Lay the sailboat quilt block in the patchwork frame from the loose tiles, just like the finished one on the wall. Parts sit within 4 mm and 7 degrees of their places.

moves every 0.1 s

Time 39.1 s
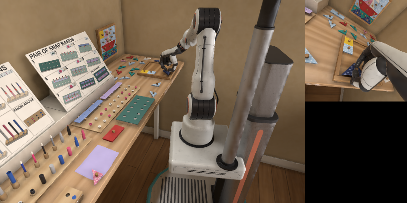C532 R522651582499600501424499565000t524550655i526579657m509562599r486558588l470557580e554545471

R500502499501502499500
R501505499501504499500
R500506499500503500500
R500506499
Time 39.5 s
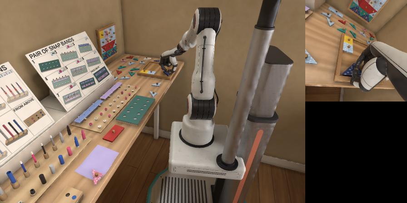C532 R522653582500600502427499568000t524550655i526579657m509562599r486558588l470557580e554545471

R502504498
R503502496
R502501496
R500502498
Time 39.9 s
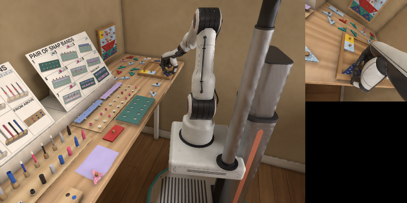C532 R523655581500600502427499568000t524550655i526579657m509562599r486558588l470557580e554545471

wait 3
Rt500501500i500499500
Rt500499500i500499500
Ri500501500
Rt500498500i500502500
Rt500498500i500503500
Rt500497500i499503500
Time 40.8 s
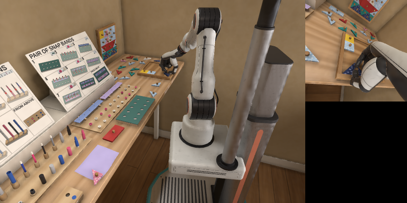C532 R523655581500600502427499568002t524548655i526581657m509562599r486558588l470557580e554545471

Rt500496500i499503500
Rt500496500
Ri500501500
Rt500497501
R500496499
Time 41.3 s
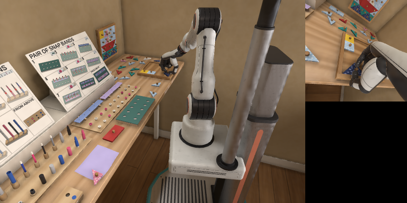C532 R523655581500600502427499568007t524545654i525583657m509562599r486558588l470557580e554545471

R501491499
R499485497t500501501i499502500m500500501r500500501l500500501
R496481493t500504500m500500503r500500503l500500502
R492483486500499500500i500502500r500499504l500500502
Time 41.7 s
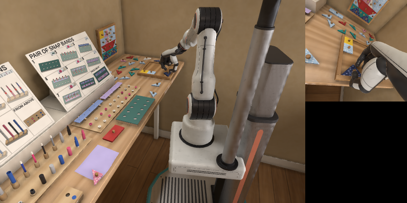C532 R522650580500600502427499568008t524545655i525585657m509562601r486558589l469557581e554544467

R488488479500498500500t500503499m500500503r500500503l500500502
R484494472500497500500m500500503r500500503l501499502
R480497466500497500500t500501500r500500502
R478498462499496500500m499500502l501499501
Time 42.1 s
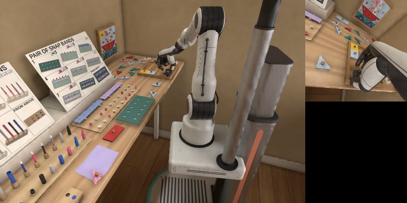C532 R516646568500600503424498565005t524547654i525586657m509562604r486558593l470556583e553542456

R478498462499496500500l501499501
R480499465499497500500
R483501469499497500500
R487504476
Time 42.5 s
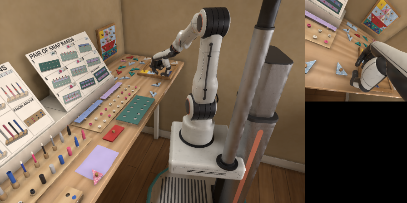C532 R507646553500600503421499562005t524548655i525586657m508562605r486557594l470555584e553541444

R492507485499498501500
R495506492
hold
hold
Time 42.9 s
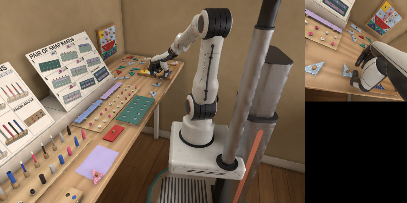C532 R505648549500600502420498560005t524548655i525586657m508562605r486557594l470555584e554541442

R500500500
hold
R500502498500501500500
R500505495500502500500
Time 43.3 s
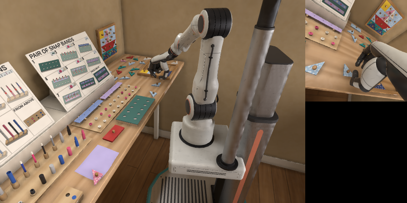C532 R505649548499600502421499561005t524548655i525586657m508562605r486557594l470555584e554541442

R500509493500503500500
R500512492500504500500
R500513493
R499514495501502500500
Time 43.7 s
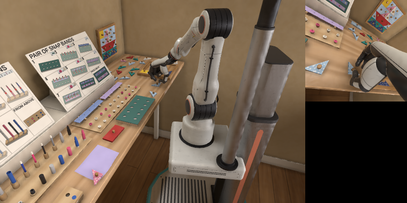C532 R505654546500600502424498564005t524548655i525586657m508562605r486557594l470555584e554541440

R499513497
R500510498
R500506499
hold
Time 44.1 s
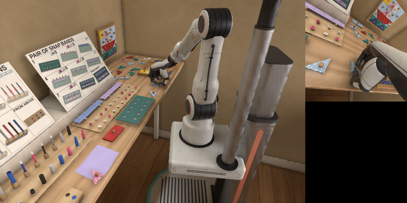C532 R505658545499600502424498565005t524548655i526586657m508562605r486557594l470555584e554541441

hold
Rt500502500i500497500
Rt500505500i500495500
Ri500495500
Rt500504500i499500500
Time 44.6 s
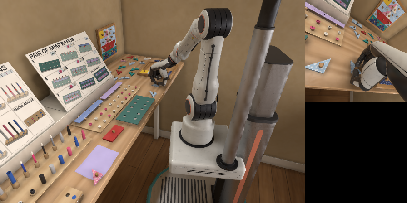C532 R505658545499600502424498565000t524552655i525583657m508562605r486557594l470555584e554541441

Rt500499500i500501500
Rt500499499i500497499m500500499r500500499l500500499
Rm500500496r500500497l500501497
R500500500r500500496
R500494500t500501500m500500496r500500496l501501497
R500487500m500500497r500501497
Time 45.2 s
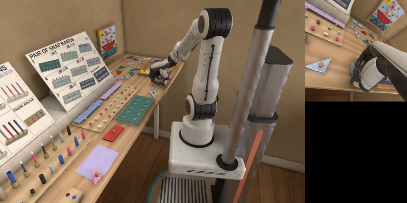C532 R505658545500600502424498565000t524551654i526581656m509562601r486557590l470556581e554541441

R499479501500502500500l500500498
R498475504500504500500t500502500l500500499
R496475510499510500500
R494480516499515499500
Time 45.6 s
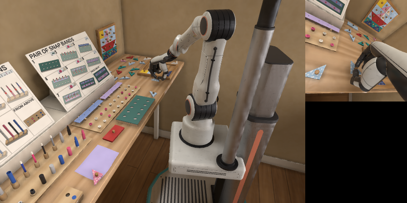C532 R504649547499600502427498569000t524551655i526581656m509562599r486558588l469556579e555542436

R492488519500517499500
R493496518501517500500
R493499518501517500500
R493499518501516500500
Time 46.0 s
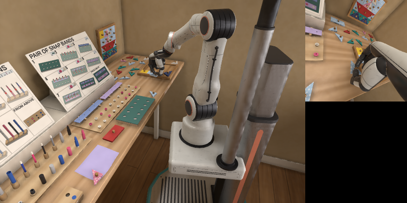C532 R501645557500600501450499587000t524551655i526581656m509562599r486558588l470557579e555541439

R493499518501515500500
R493500517501515499500
R494500517501515499500
R494500517501515500500
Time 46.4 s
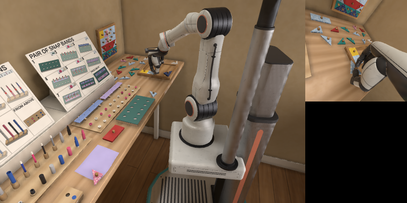C532 R498645565501600501471500596000t524551655i526581656m509562599r486558588l470557579e553541444

R493500518501516500500
R492500520501518499500
R492500521501519499500t501502499m500500499r500500499
R491500525501522499500
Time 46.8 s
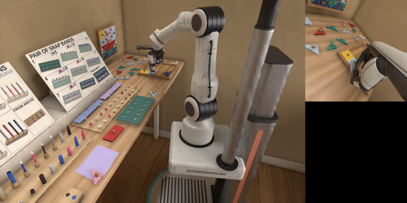C532 R495645575500600501497499600000t524551655i526581656m509562599r486558588l470557579e549542453

R489500531501527499500
R487500537501532499500
R486500537501533499500
R486501535500531498500
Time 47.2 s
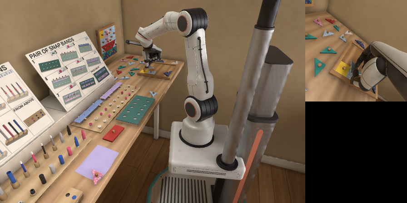C532 R492644590500600500536499593000t525551655i526581656m509562598r486558587l470556579e537547471

R487502530500526498500
R490506523500521499500
R493513515501515499500
R496517508501508499500
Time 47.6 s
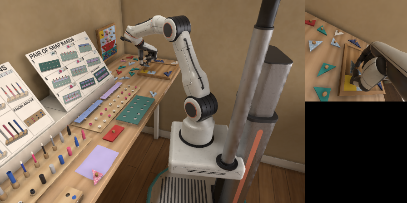C532 R488647603502600500569499573000t525551655i526581656m509562598r486558587l470556579e525557486

R499516503500503500500
R501510500
hold
R500500498
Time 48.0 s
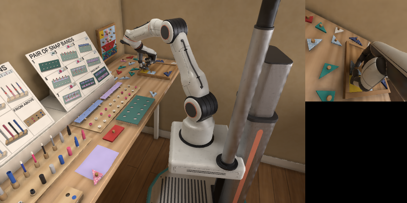C532 R487652604502600500571499571000t525551655i526581656m509562598r486558587l470556579e523559489

hold
hold
R501500499
R501501499500499500500
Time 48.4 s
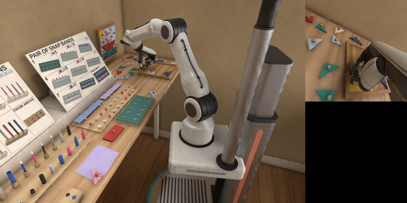C532 R487653604502600500571499571000t525551655i526581656m509562598r486558587l470556579e523559489

R501503499
R500505499
R497504498
R495502497
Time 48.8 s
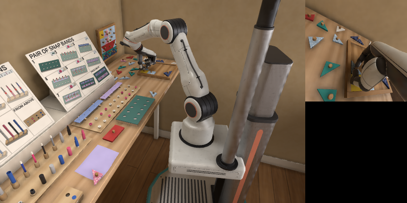C532 R486655604502600500570499571000t525551655i526581656m509562598r486558587l470556579e523559489

R496501497
R499501498
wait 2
Rt500501500i500499500
Rt500499500i500499500
Ri500501500
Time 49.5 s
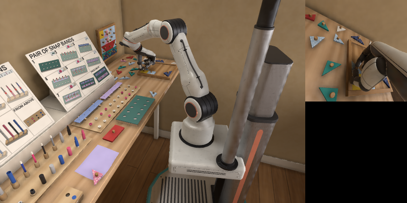C532 R486655604502600500570499571000t524551654i526582657m509562598r486558587l470556579e523559489

Rt500498500i500502500
Rt500497500i499503500
hold
R501500499
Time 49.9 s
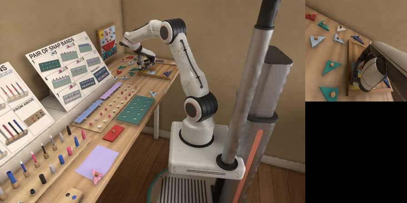C532 R486655604502600500570499571003t524549654i525585656m509562598r486558587l470556579e522559489

Ri500501500
R501496499
R500491499
R498484500m500500502r500500502l500500502
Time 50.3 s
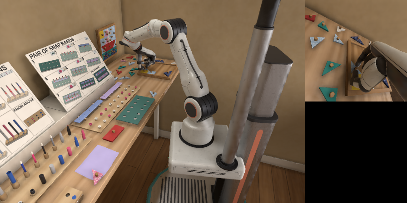C532 R486653604502600500570499571004t524548654i525586657m509562598r486558587l470556579e523559489

R494479502501498500500m500500503r500500503
R487481504500495500500m500500503l500500502
R479488507500492500500m500500503r500500503l500500502
R471495511500489500500m500500503r500500503l501500502
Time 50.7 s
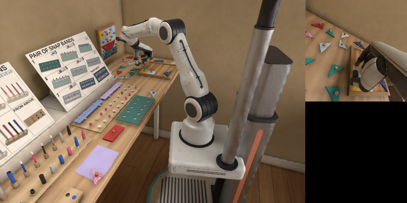C532 R478647606502600500564499577004t524548654i525586657m509561602r486558591l469556582e522560489

R465497514500486500500m500500503l501500502
R461498515501485500500m500500503r500499502l501499502
R460499514501485501500
R458499513501485501500
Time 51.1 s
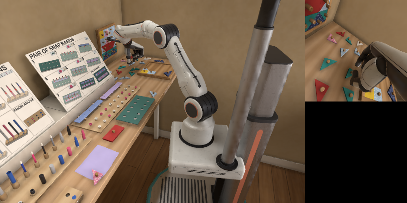C532 R460647612503600500545499589004t524548654i525586657m509561605r486557594l470555585e515566493

R459498513501485501500m500501501
R463499513501487501500
R469500512501489502500
R477502509501491502500
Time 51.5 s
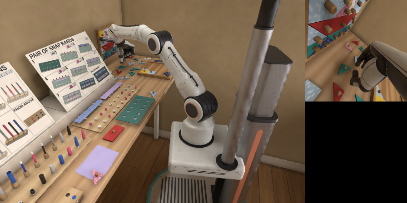C532 R444647618503600500528499596005t524548654i525586657m509562606r486557594l470555585e509575499

R486505505501494502500
R493505503
R498502501501499501500
hold
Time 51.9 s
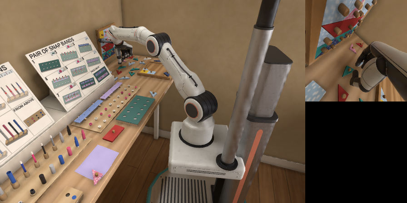C532 R441649619502600501524499597005t524548654i525586657m509562606r486557594l470555585e507578500

R501499499
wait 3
R501498499
hold
hold
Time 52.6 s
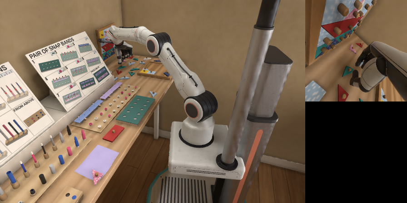C532 R441649619502600501524498597005t524548654i525586657m509562606r486557594l470555585e508577500

hold
R499506501500498500500
R496513503500497500500
R495518503500497500500
R496516502500497501500
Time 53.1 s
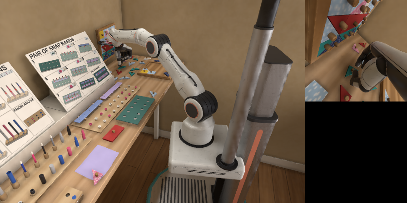C532 R440654620502600501520499598005t524548654i525586657m509562606r486557594l470555585e507580501

R498512500
R500508500
R501502499501500500500
R501499499
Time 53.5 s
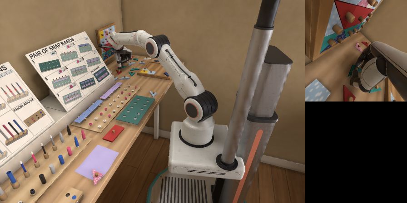C532 R439658620502600501519499598004t524548654i525586656m509562606r486557594l470555585e507581502

hold
hold
Rt500502500i500497500
Rt500504500i500495500
hold
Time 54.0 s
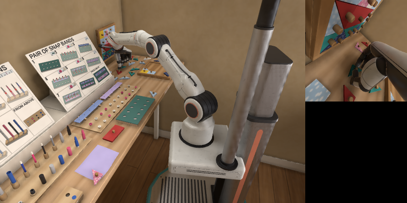C532 R439658620502600501519499598001t524550654i526583656m509562606r486557594l470555585e506581502

Rt500498500i501495500
Ri501495500
Rt500499500i500500499
Rt500503499i499501499m500500497r500501497l500500498
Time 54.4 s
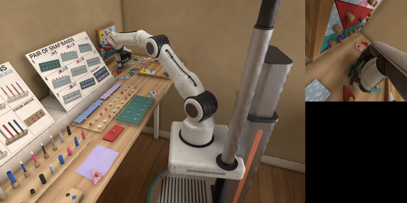C532 R439658620502600501519499598001t524548654i526580656m509562606r486557594l470555585e506581502

Rt501504500i500500499m500500496r500500496l500501497
R501493499t500503500m500499495r500500496l501501496
R502487498m500500496r500501497l501501497
R504478497500498500500i500498500r499501497
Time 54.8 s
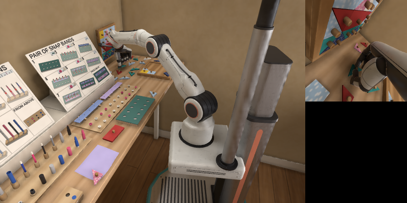C532 R439655620502600501519499598000t524550654i526581656m509562600r486558589l470557580e507580501

R507474495500496500500l500500499
R517474492500492500500m500500499
R527478487500487500500
R537486483500483501500
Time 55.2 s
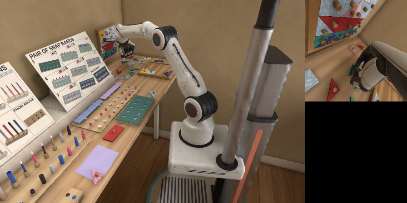C532 R447645616502600502503498600000t524550655i526580657m509562599r486558588l470557580e514569496

R542494479499480501500
R543499478499480500500
R540499479500481500500
R537499479499482501500
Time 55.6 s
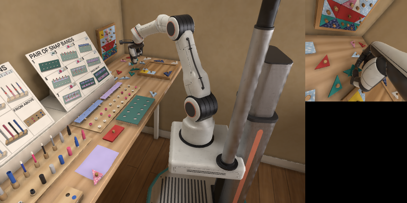C532 R464645605502600503474498596000t524550655i526580657m509562598r486558588l470557580e530555485

R536499480499483501500
R535499482499484500500
R533499482499484500500
R532499482498484500500
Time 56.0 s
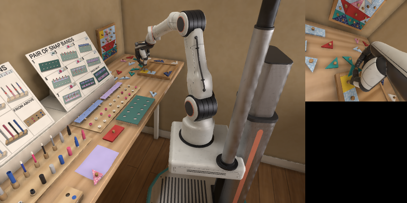C532 R478645596501600503451498587000t524550655i526580657m509562598r486558588l470557580e540549478

R533498482498484500500
R533498483498484501500
R533498483499483501500
R537499481499481500500
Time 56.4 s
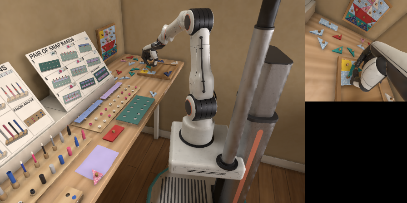C532 R493644588500600504431498572000t524550655i526580657m509562598r486558588l470557580e546546473

R541501478498479500500
R542501477498478500500
R540501478498479500500
R531504482498483500500
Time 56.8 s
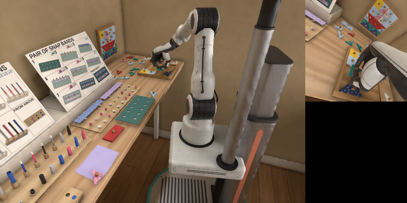C532 R511645578499600504412498547000t524550655i526580657m509562598r486558588l470557580e552545471

R523511487498488500500
R512516492497493500500
R505516496
R500511499
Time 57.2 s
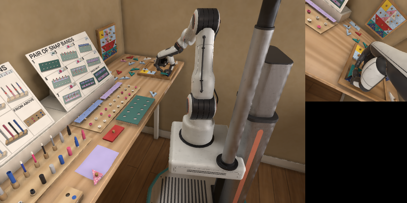C532 R516651574499600502408498540000t524550655i526580657m509562598r486558588l470557580e554546474

R499504499
R499500499500500499500
R500499499
hold
hold
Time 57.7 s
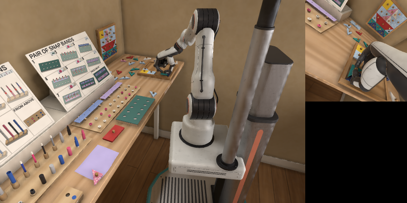C532 R516652574500600502408499540000t524550655i526580657m509562598r486558588l470557580e553546475

hold
R499500499
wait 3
R499501499500499500500
R499502498500498500500
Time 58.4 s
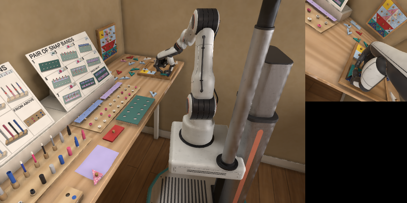C532 R515652574500600502408499539000t524550655i526580657m509562598r486558588l470557580e553547475

R499504498
R500505498
R503504496
R505502493
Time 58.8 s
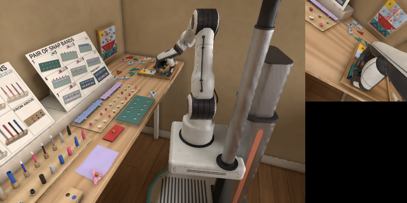C532 R516654574500600501407499538000t524550655i526580657m509562598r486558588l470557580e554547476

R504501494
R501501498
hold
hold
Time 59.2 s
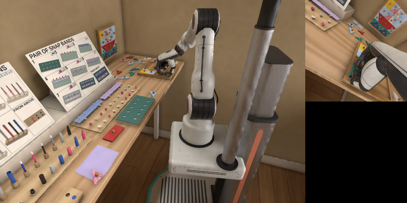C532 R517655572499600502407499538000t524550655i526580657m509562598r486558588l470557580e554547475

R500500499
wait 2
Rt500501500i500499500
Rt500499500i500501500
Rt500498500i500502500
Rt500497500i500502500
